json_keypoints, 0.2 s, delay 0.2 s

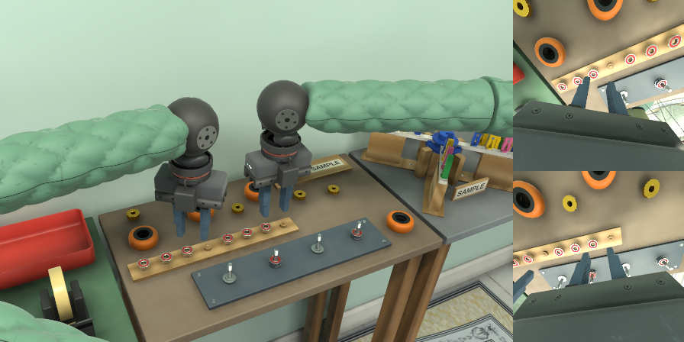R 648 236 71, 0 0 -100, 37 -93 0, 31. L 588 386 70, 0 0 -100, -25 -97 0, 31. Camera -79 365 667, 81 -10 -57, -9 -99 6
{"right": {"points": [647.8, 236.5, 191.4, 638.5, 259.9, 71.3, 657.3, 212.6, 71.4]}, "left": {"points": [587.9, 386.7, 189.7, 581.3, 361.7, 69.8, 593.8, 410.9, 69.6]}}

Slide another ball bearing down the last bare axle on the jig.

{"right": {"points": [648.9, 248.0, 162.1, 639.8, 271.7, 42.1, 658.8, 224.6, 42.1]}, "left": {"points": [589.0, 396.9, 162.7, 581.5, 372.5, 42.7, 597.1, 420.9, 42.7]}}
